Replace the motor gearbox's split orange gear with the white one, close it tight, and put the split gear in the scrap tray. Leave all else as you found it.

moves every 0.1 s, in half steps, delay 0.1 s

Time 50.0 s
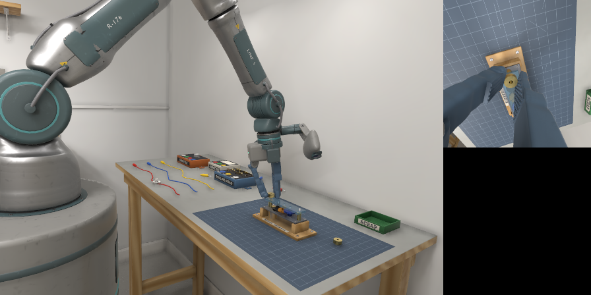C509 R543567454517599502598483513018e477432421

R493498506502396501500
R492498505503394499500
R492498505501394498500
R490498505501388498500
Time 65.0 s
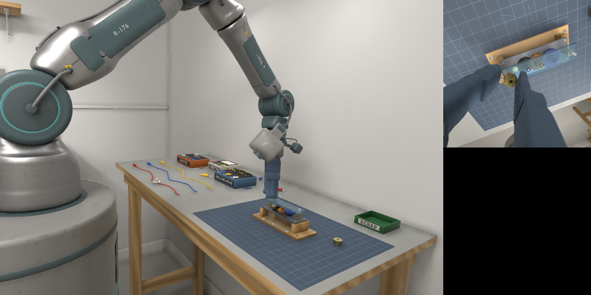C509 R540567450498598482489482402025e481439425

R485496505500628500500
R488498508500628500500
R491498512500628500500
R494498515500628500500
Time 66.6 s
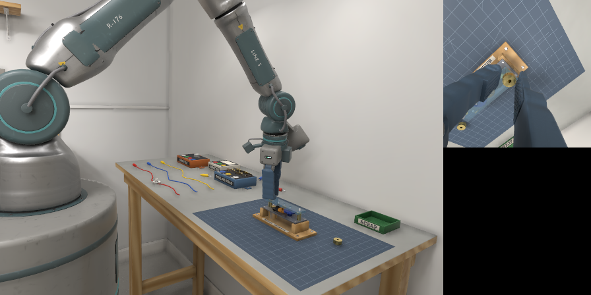C509 R542567456506599516540483590025e479433417

R506498489498604499500
R504498489498604499500
R500498487498606499500
R499496487498608499500
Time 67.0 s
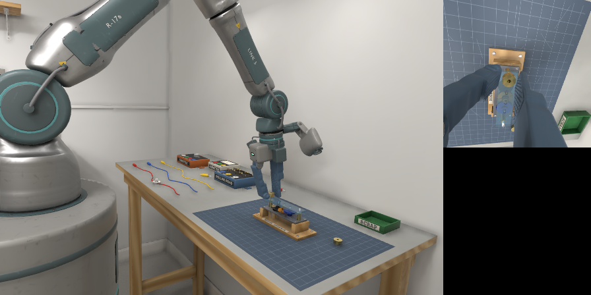C509 R543567455515599507590483541025e478432420

R494498487498612499500
R493498489498608499475
R494500493498572499500
hold
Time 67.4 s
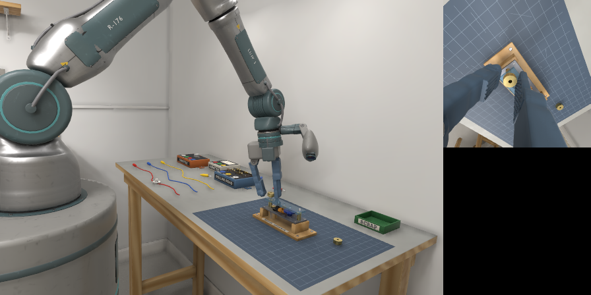C509 R543566452516599493590483460025e477433423

R497498497500504500500
hold
hold
R499498502500454500500
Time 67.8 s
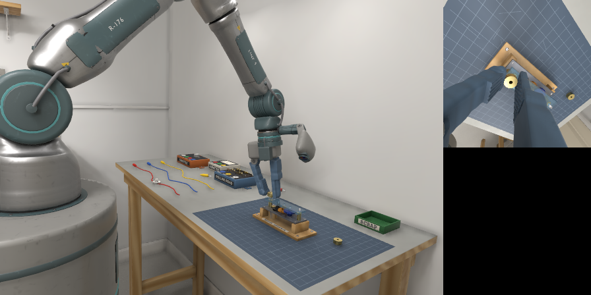C509 R543567452515598491584482449018e477434423

R500498506502406501500
R499498508502386501500
R497498507500392500500
R495498507500396500500
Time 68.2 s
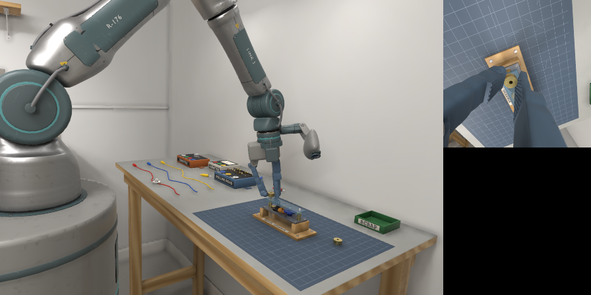C509 R543567454517598501598483504018e477432421

R495498507500398500500
R493498506502398501500
R492498505502396501500
R492498505503394499500
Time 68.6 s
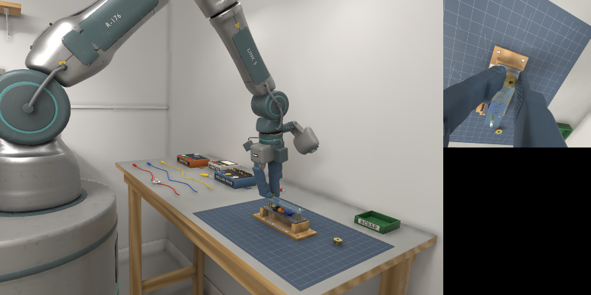C509 R542567455512599512572483568018e478432418

R490498503501388498500
R489498502503380499500
R489498500502374501500
R488498498502372501500
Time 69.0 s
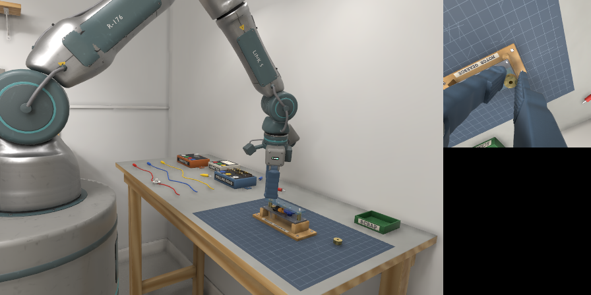C509 R540567456502599517512483598018e481433417

R489498496503372499500
R489498494503370499500
R492498493503370499500
R493498491502372501500
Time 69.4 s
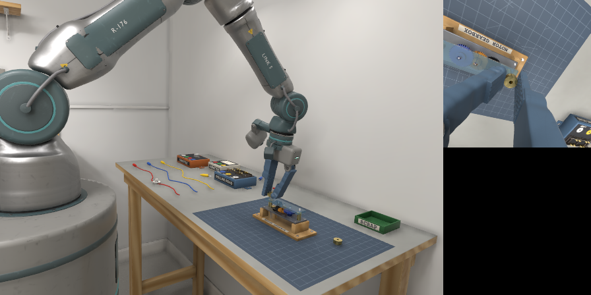C509 R538567455487599511424483563018e484437418

R495498490502372501500
R497498490502370501500
R500498489502370501500
R504498491502372501500
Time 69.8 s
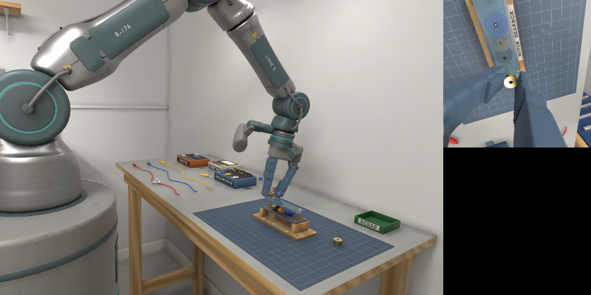C509 R538566452483599497403483480018e485440421

R505498491500372500500
R507496492500372500500
R507496494501372498500
R508494496501374498500
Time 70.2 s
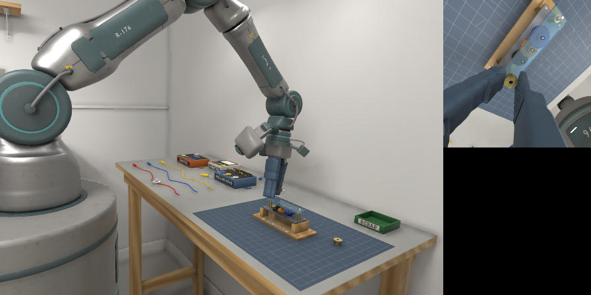C509 R539566451492598485455483412018e483440424

R509494499501374498500
R510494502500374500500
R506496502500400500500
R502496501500446500500
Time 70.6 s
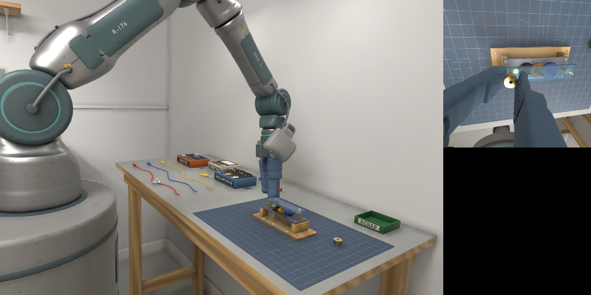C509 R541566451505598483529483406018e480437425

hold
hold
hold
R498488499
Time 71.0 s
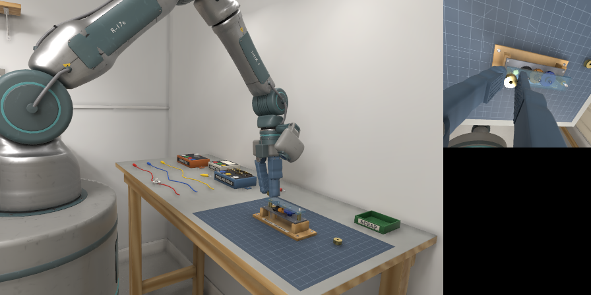C509 R542566451509598485550483415018e479436425

R499480502500506500500
R501480515500538500500
R501488530500574500500
R502500546500602500500
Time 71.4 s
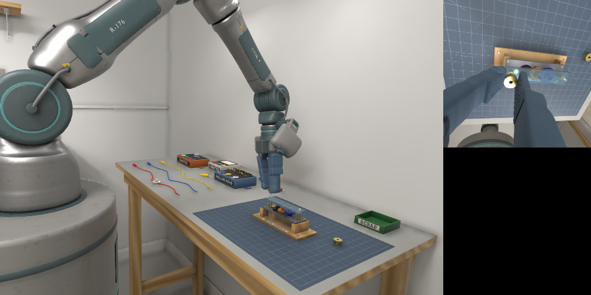C509 R542563453506598484535483408018e478435425

R501510554500612500500
R501518554500616500500
R502524552500616500500
R502526552500618500500
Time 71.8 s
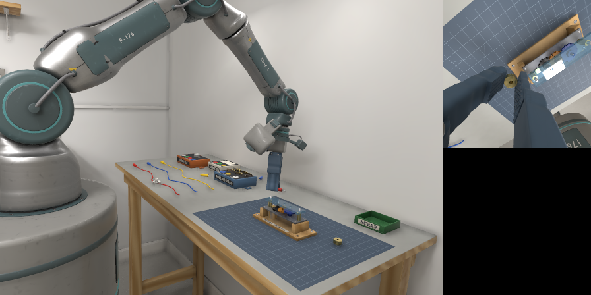C509 R543566463493598484461482410018e483444431

R504528553500618500500
R503532550500616500500
R505536544500616500500
R503540537501614498500
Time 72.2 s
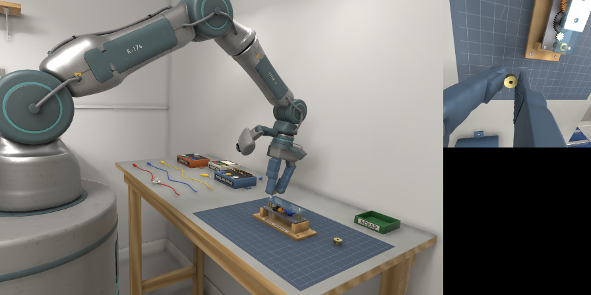C509 R544572474483598493407482467018e489454434

R503542527503604499500
R499536515503568499500
R500524504
R500514500501504498500
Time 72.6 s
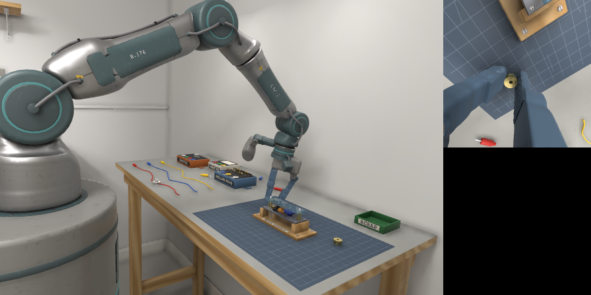C509 R544580479483598505405482525018e492459435

R499508497
R499502497
R498498499500500500510
R498498499500500500508
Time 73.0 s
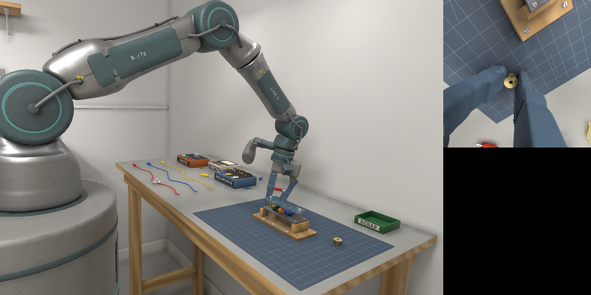C509 R545582479483598505405482525018e493460435

hold
hold
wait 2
R496492499
R496488499
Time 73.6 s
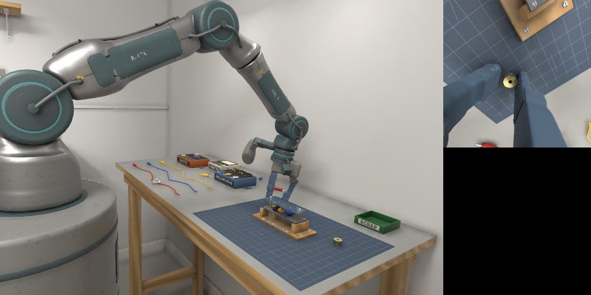C509 R544582479483598505405482525026e493460435

R496478499
R499470497501506498510
R502452490508542496500
R506438479514584492500
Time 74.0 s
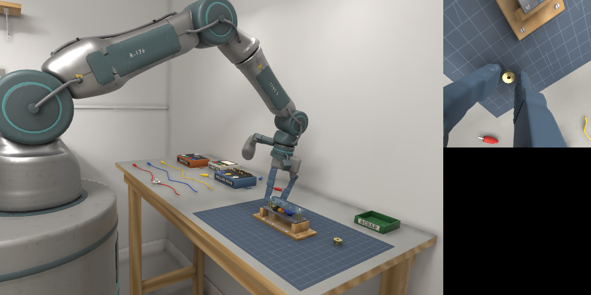C509 R544579479484599505405483526026e491457434

R510432461518612487500
R515440448515618482500
R517452442511610481500
R517460444507600481500
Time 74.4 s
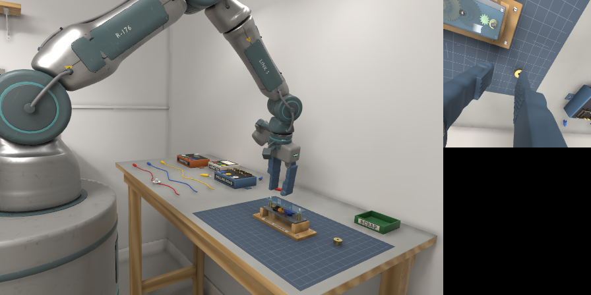C509 R546567472501598521441484579036e484440424

R513468447504588484500
R511474453501576485500
R510478457497564486500
R508480460496560488500
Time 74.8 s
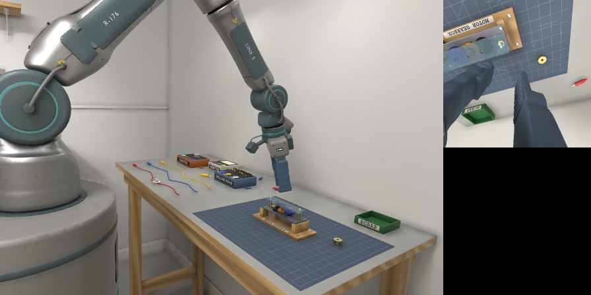C509 R550560461527595516503483598036e476430419

R509482459496560488500
R509486452494564487500
R510486450492566486500
R508486450490568488500
